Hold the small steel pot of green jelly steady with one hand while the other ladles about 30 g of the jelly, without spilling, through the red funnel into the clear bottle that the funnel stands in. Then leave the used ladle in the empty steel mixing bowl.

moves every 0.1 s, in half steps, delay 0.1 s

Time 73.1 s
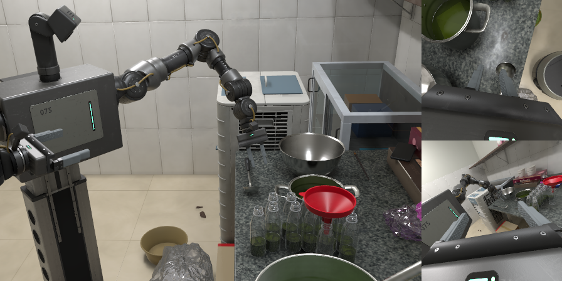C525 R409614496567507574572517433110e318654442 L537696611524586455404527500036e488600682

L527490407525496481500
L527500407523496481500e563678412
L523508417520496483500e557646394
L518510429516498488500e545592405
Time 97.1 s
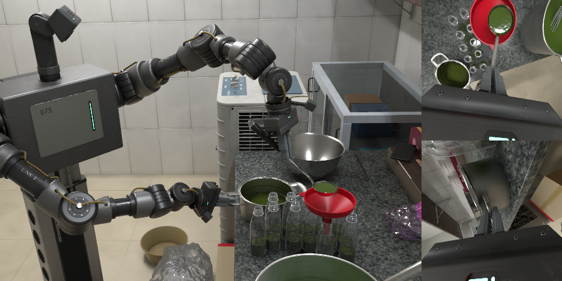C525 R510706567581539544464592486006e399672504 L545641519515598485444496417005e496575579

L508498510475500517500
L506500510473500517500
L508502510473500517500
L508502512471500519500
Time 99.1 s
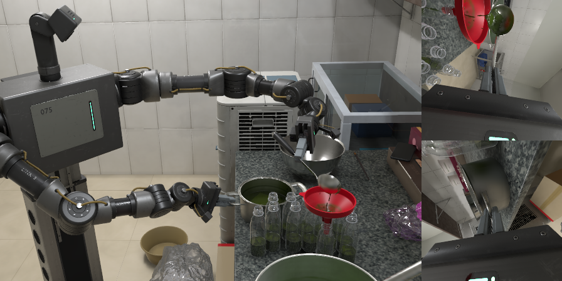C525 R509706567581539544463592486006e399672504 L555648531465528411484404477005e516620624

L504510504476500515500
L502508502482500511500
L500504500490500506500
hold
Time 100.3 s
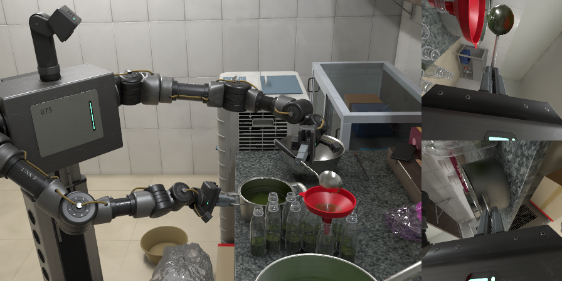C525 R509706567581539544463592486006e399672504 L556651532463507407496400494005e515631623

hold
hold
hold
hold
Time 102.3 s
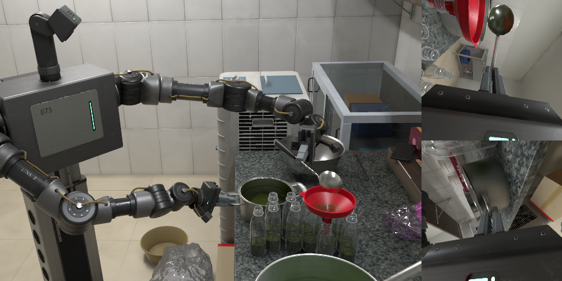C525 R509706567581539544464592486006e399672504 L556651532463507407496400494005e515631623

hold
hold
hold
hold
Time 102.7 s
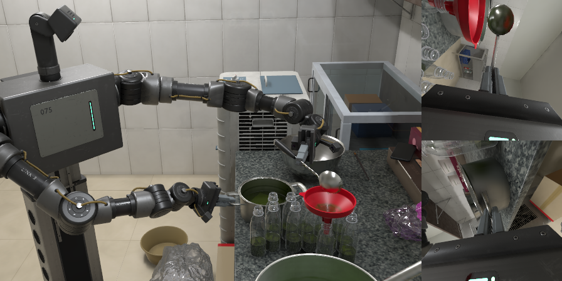C525 R509706567581539544464592486006e399672504 L556651532463507407496400494005e515631623

hold
hold
hold
hold
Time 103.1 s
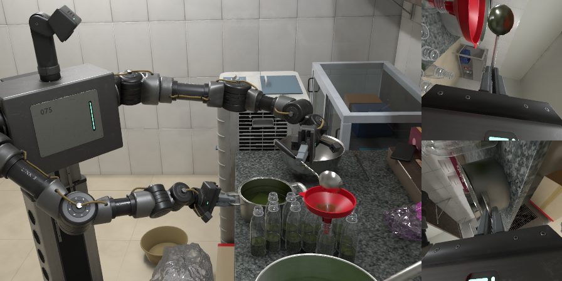C525 R509706567581539544464592486006e399672504 L556651532463507407496400494005e515631623

hold
hold
hold
hold
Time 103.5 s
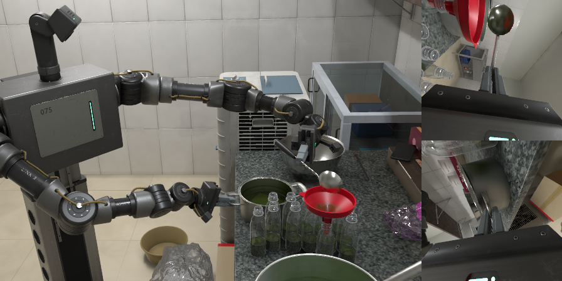C525 R509706567581539544464592486006e399672504 L556651532463507407496400494005e515631623

hold
hold
hold
hold
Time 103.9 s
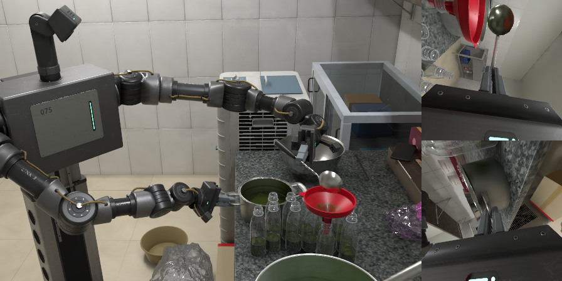C525 R509706567581539544464592486006e399672504 L556651532463507407496400494005e515631623

hold
hold
hold
hold
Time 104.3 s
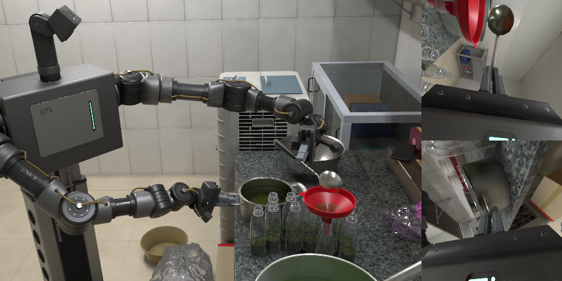C525 R509706567581539544464592486006e399672504 L556651532463507407496400494005e515631623

hold
hold
hold
hold
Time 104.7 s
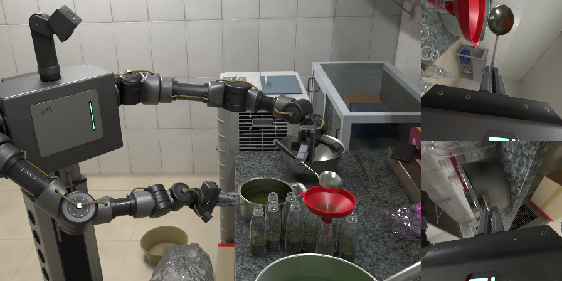C525 R509706567581539544464592486006e399672504 L556651532463507407496400494005e515631623

hold
hold
hold
hold
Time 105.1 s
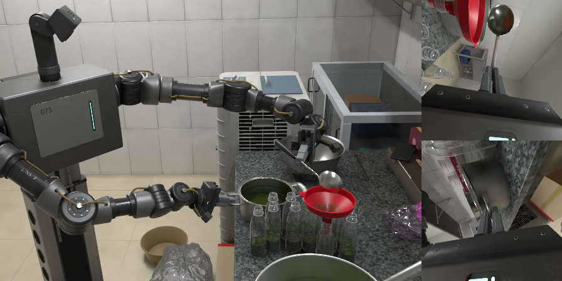C525 R509706567581539544464592486006e399672504 L556651532463507407496400494005e515631623

hold
hold
hold
hold
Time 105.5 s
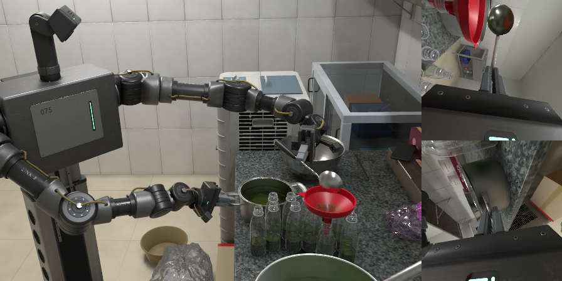C525 R509706567581539544464592486006e399672504 L556651532463507407496400494005e515631623

hold
hold
hold
hold
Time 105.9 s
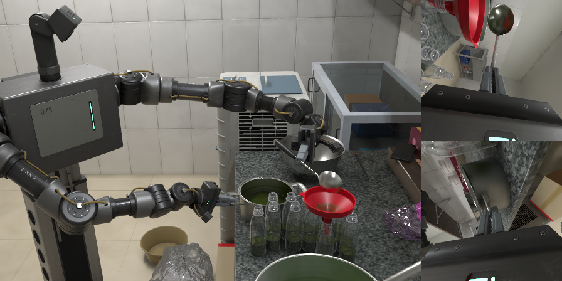C525 R509706567581539544464592486006e399672504 L556651532463507407496400494005e515631623

hold
hold
hold
hold
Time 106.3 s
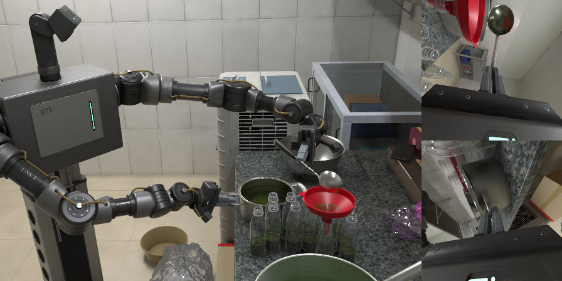C525 R509706567581539544464592486006e399672504 L556651532463507407496400494005e515631623

hold
hold
hold
hold
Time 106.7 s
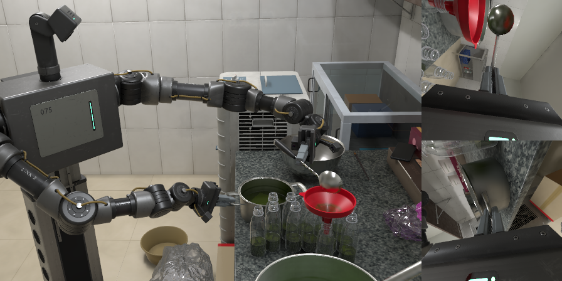C525 R509706567581539544464592486006e399672504 L556651532463507407496400494005e515631623

hold
R500500500504502498532 L498494502506500496500
L498490502514498492500
L498480502524498485500
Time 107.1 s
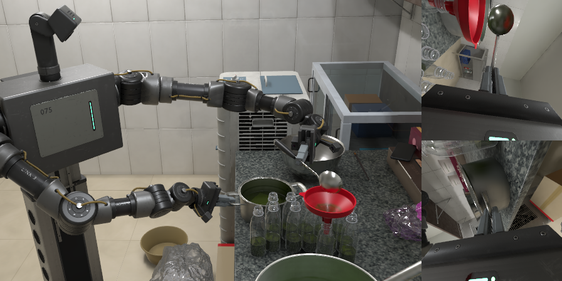C525 R509706567581539544464592486006e399672504 L556651532463508408495400493005e515630623

L496478500531500481500
L496474500533500477500
R496496496 L496474498535500477500
R480488487500500500500 L496476498535500477500
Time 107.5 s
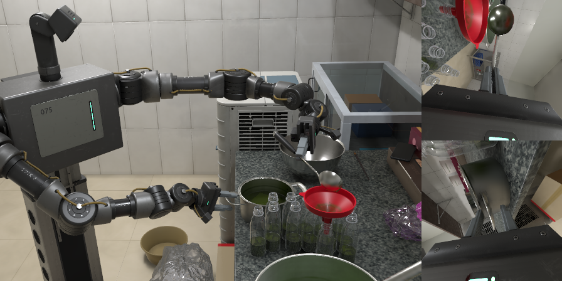C525 R510706567582537544464593488038e398673505 L556647532466528410484404476005e516619625

R459480477 L494474498535500479500
R441472466 L494476496535500477500
R431468460 L492476494537500477500
R427466454500502502500 L490478494537500477500
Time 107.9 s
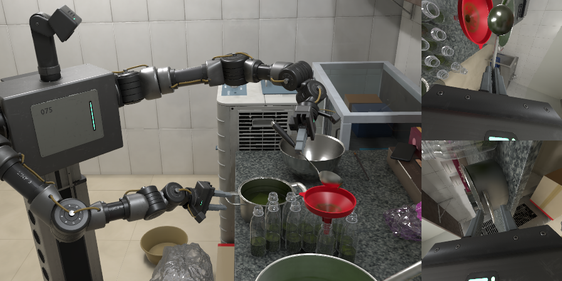C525 R503703564582538544464592488038e394674497 L556642532472552419471415455005e515604622

R422466450498502506500 L492480498535500477500
R418464442496504508500 L494482504535500479500
R414464439494506510500e451482417 L494486514535498479500
R408464435494508512500e451474417 L497490528535498479500
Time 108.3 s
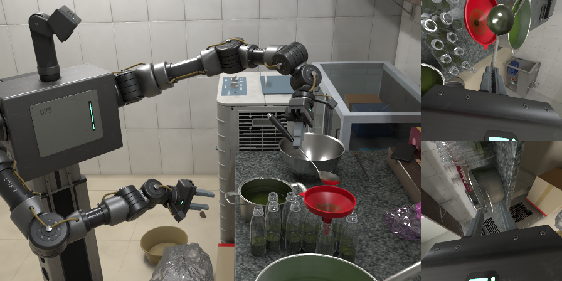C525 R489697554581541542461591487038e384675483 L554639532482573434459433438005e512591615

R406462431494508512500e454464419 L499496548535496479500
R404460429494508512500 L506504580533496483500
R404460429494508514500 L511514608530494485500e488470550
R404462431494508514500 L516520622522494489500e492484570
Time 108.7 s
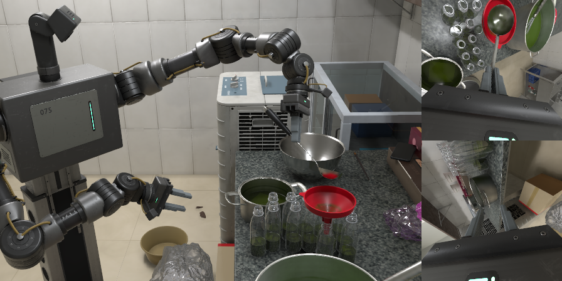C525 R470689542580548536454588487038e374670467 L554638540494588452453455424005e508581614

R406460429494508514500 L516522626516494494500e494496576
R406462431492508514500 L516524622512494498500e494506572
R408462431494510514500 L516524620512494498500
R422470440494508512500 L518524618514494496500
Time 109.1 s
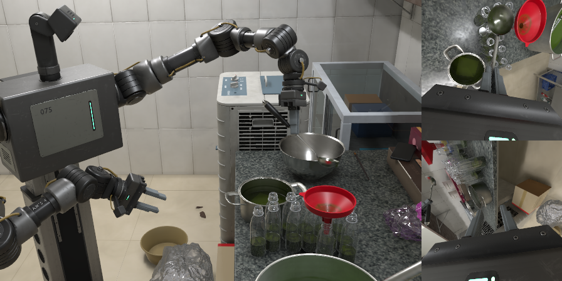C525 R452682529578556530446583487038e366656453 L558642563501593463454467418005e507580628

R443478456496506510500 L518524620514494496500
R467488475 L518524620514494496500
L518524622512494498500
L518526620512494498500
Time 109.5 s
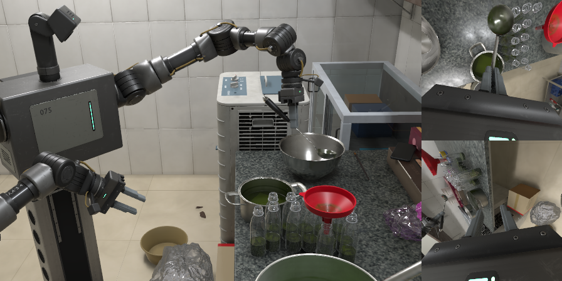C525 R440677520575561525440579487038e361643446 L561647586505595471456476413005e506583640

L518528618512494498500
L518532616514494496500
L517534612514494498500
L517540610512494498500
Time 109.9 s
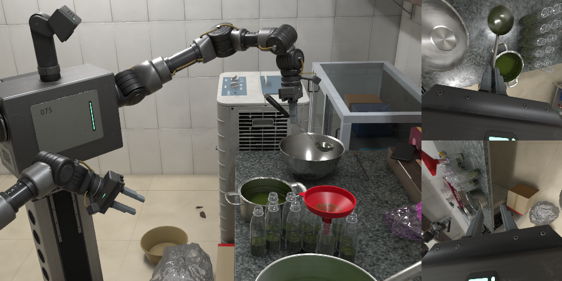C525 R440677520575561525440579487038e361643446 L565652609508597478459483410005e504587650

L519544607512496498500
L517554604512494498500
L517558598512494498500
L515568588510496498500
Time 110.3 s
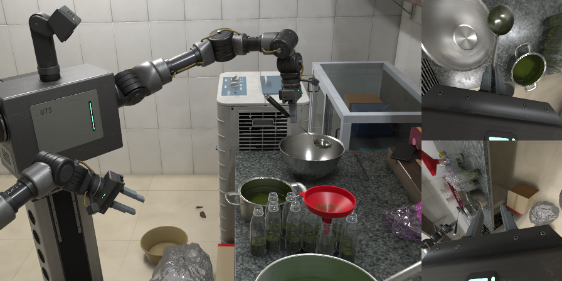C525 R440677520575561525440579487038e361643446 L569661629510599486462490408005e504593656

L514574580510496498500e503556520
L512584568508496498500e503566520
L510592560506496498500e503566518
L508596550506498498500e500554514
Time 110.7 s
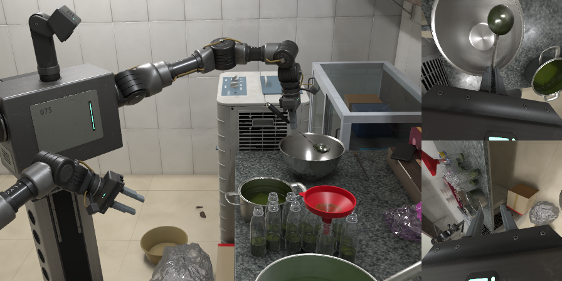C525 R440677520575561525440579487038e361643446 L572675645511599492465496406005e505603659

L507594542e502548508
L505582528e504542502
L503568518502498498500e500534498
L502552508e500526498
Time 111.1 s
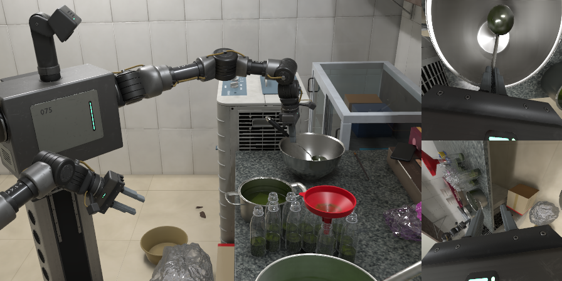C525 R440677520575561525440579487038e361643446 L573693653512599495466499406005e505613661

L500538502
L498522500
hold
hold
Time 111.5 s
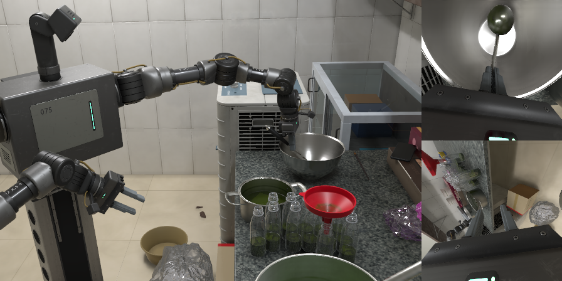C525 R440677520575561525440579487038e361643446 L574701654513599496466500406005e506617661

hold
L500498500
hold
hold
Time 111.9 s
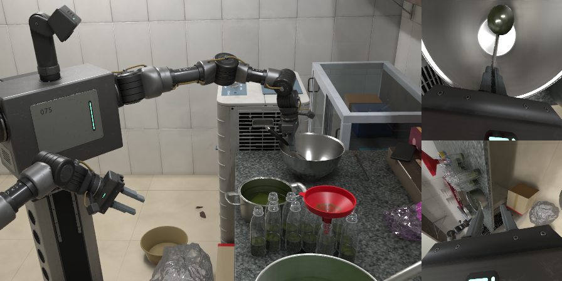C525 R440677520575561525440579487038e361643446 L574702654513599496466500406005e505617661

hold
hold
hold
hold
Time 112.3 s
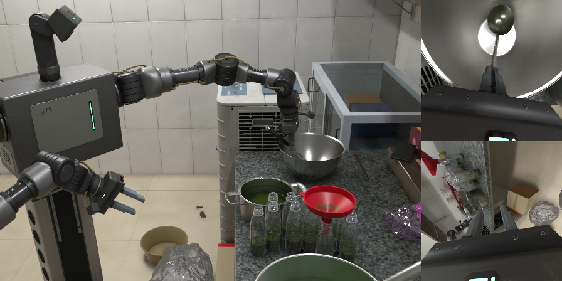C525 R440677520575561525440579487038e361643446 L574702654513599496466500406005e506617661

L500500500500500500529
hold
hold
hold
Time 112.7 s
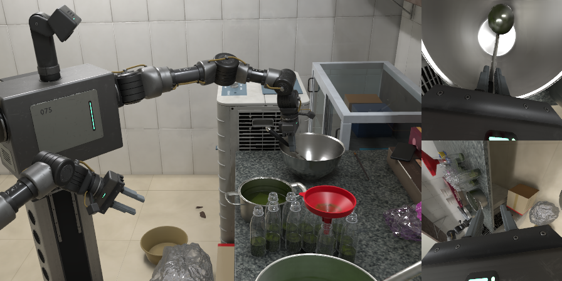C525 R440677520575561525440579487038e361643446 L574702654513599496466500406020e506617661

hold
hold
hold
hold
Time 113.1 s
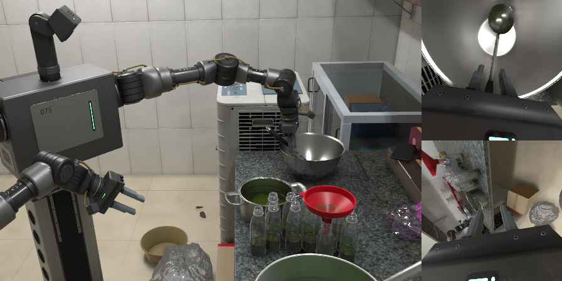C525 R440677520575561525440579487038e361643446 L574702654513599496466500406034e506617661

L500494500
L500474498498500496500
L502450496496500492500
L498428488496504486500
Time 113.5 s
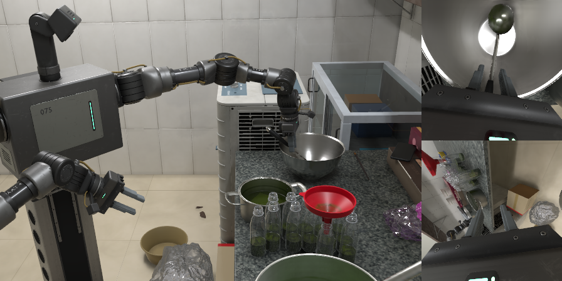C525 R440677520575561525440579487038e361643446 L574700654513599496466500406034e505616661

L489420476493508482500
L468438451493518480500
L448466428493528480500
L431488410493536480500
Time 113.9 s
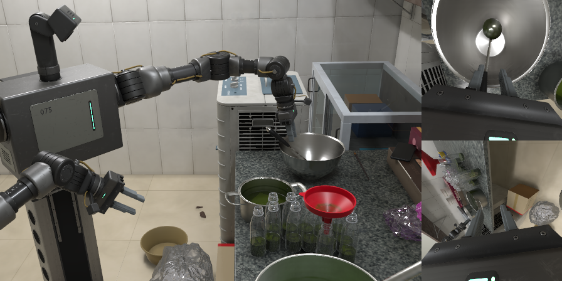C525 R440677520575561525440579487038e361643446 L572687650523597490462500408034e498616673

L425496404493538480500
L421502402493538482500e459538539
L419504400496538484500e471530527
L419506398498536484500e482522515
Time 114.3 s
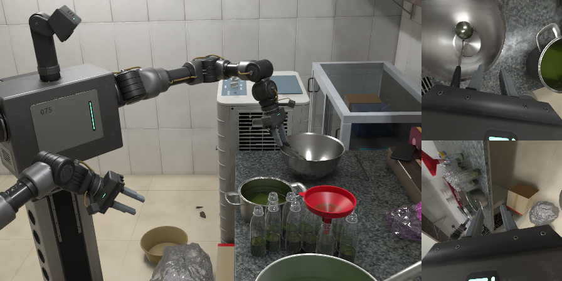C525 R440677520575561525440579487038e361643446 L558685633533592481441504419034e489623684

L419506398502536486500e494506506
L419508400506534486500e510494492
L417510402510532488500
L417510402514528490500
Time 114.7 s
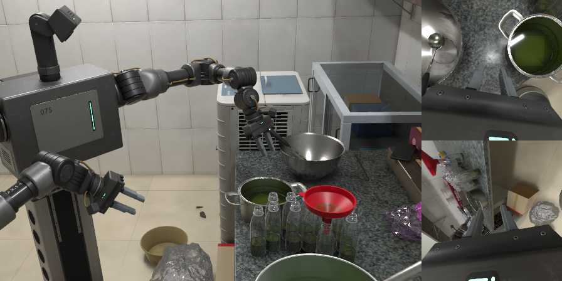C525 R440677520575561525440579487038e361643446 L543686614537589474425512435034e488626685

L417512404518526489500
L419512406522524491500
L419514408524524491500e590426359
L421514410526522491500e591422319
